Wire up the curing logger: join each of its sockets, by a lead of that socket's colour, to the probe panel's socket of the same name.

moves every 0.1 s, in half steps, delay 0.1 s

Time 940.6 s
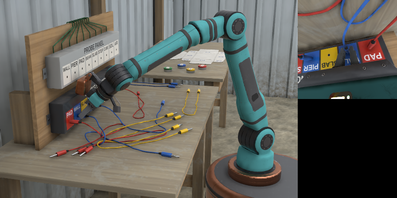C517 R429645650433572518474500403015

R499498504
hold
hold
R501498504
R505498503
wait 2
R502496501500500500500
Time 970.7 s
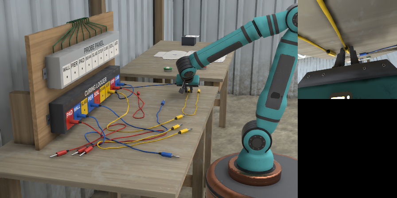C517 R549660788513572568402500519014

R499488496500496500500
R493468487500490500500
R477448464500482500500
R454438433502472500500
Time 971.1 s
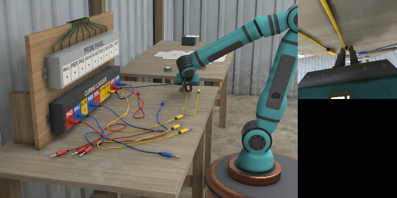C517 R548657787511572569401500516014

R430440405502464500500
R414446384502458500500
R407456374500458502500
R403464366500458502500
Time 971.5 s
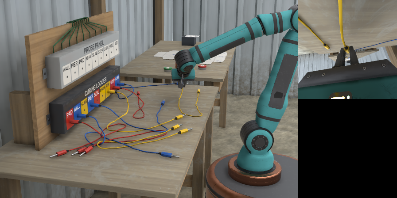C517 R533646767494571571400501491014

R404470365500458502500
R403474364500458500500
R403476364500458500500
R402476362499456502500
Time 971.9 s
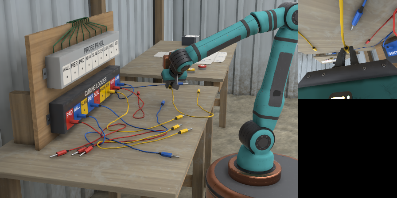C517 R516641743477570567406501467014

R401480361499456502500
R401480362499456502500
R398484362499456502500
R398488362499456502500
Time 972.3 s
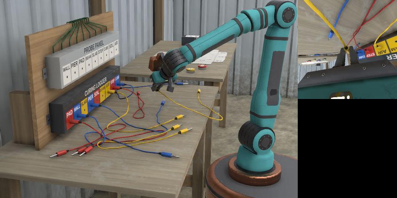C517 R499638719460570559418501443014

R396494362499456502500
R396500364497456500500
R393506365497456500500
R393510367497456500500
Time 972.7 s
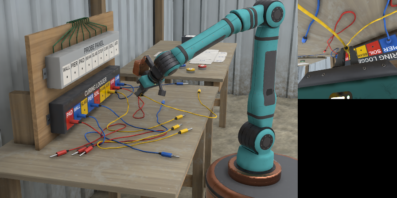C517 R480638695446570546435501424014

R387514370498454501500
R384518374498454501500
R384522389498456501500
R387522409498460501500
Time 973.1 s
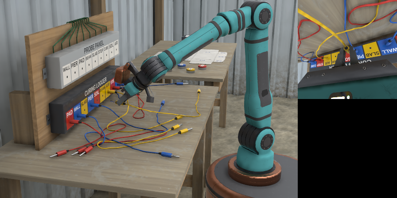C517 R460641673436571530458501409014

R401518438498468501500
R422512466498476501500
R450506490498486501500
R475502499498492501500
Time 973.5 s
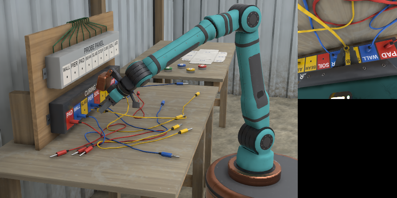C517 R445644664432571520473501404014

hold
R499498502
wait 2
R501498502
hold
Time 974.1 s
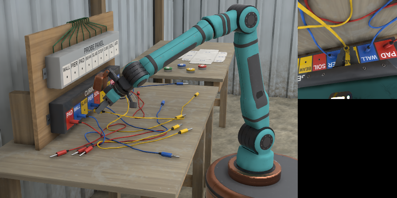C517 R444645664432571518474500403014

R501498504
hold
hold
R501496502
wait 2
R501496502
R497496503
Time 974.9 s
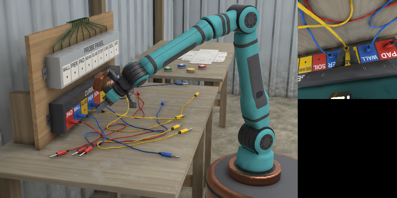C517 R443645664432571518474500403014

R491496505
R489496505
R489496505
R488496503
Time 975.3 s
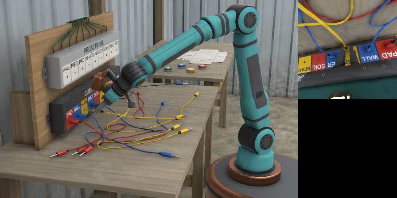C517 R442645665432571518474500403014

R488496503
R489496505500498500500
R489496505
R489496505
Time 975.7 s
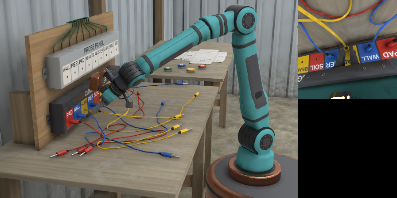C517 R440645665432571518474500403014

R489498505
R489498505
R487498505
R485498506
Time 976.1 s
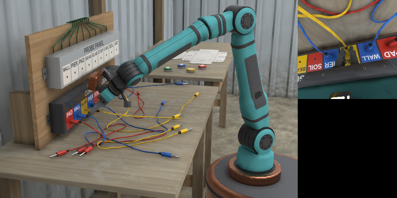C517 R438644666432571518475500403014

R483498506
R485498506
R485498506
R481500507
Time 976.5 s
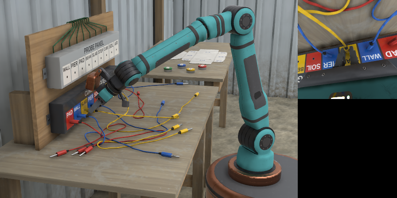C517 R436644666433572518475500403014

R479500507
R477500508
R479500507
R479500507
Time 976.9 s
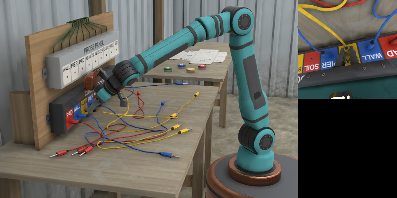C517 R434644667433572518475500403014

R502496501500500500500
R502498501500500502500
hold
hold
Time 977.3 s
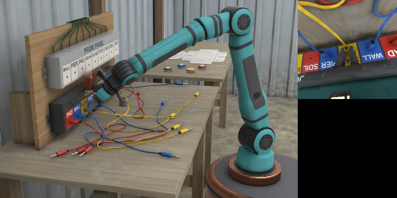C517 R433644667432572518475500403014

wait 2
R501500504
R503500503
R505498503
hold
R506498500500502500500
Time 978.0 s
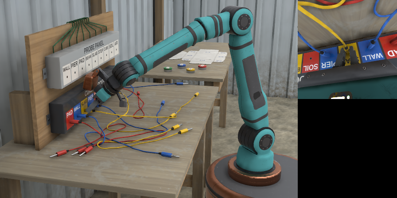C517 R433645667432571517475500403014

hold
hold
hold
R502496501500500500500
hold
hold
hold
R502496501
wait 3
R502496501500500500530
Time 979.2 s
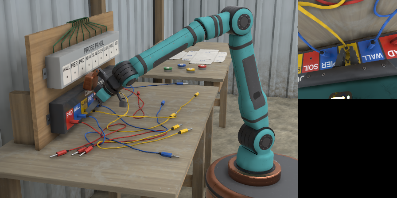C517 R433645667432571518475500403014

hold
hold
R500498502
R504494501
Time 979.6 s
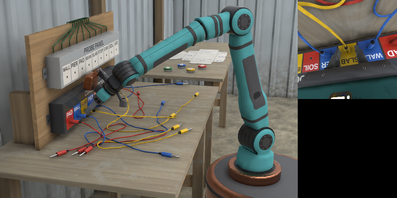C517 R433644667432571518475501403044

R515480496498498500500
R529460484498492500500
R542440461500478500500
R545432431500462500500
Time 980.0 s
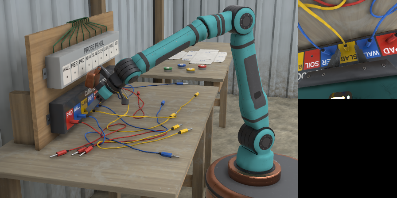C517 R437639664431571514480500402044

R542442397500448500500
R534460370500438500500
R524480354500436500500
R516490350498438500500
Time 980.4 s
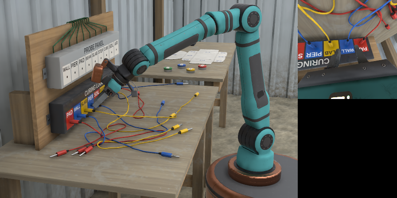C517 R443632643430571491514501401044

R513496350498442500500
R512500353498444500500
R511502363498446499500
R511500381498452499500
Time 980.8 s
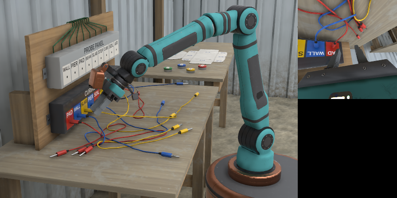C517 R445632617438572468546501411044

R509500414498462499500
R506498445498474499500
R503500475498484499500
hold
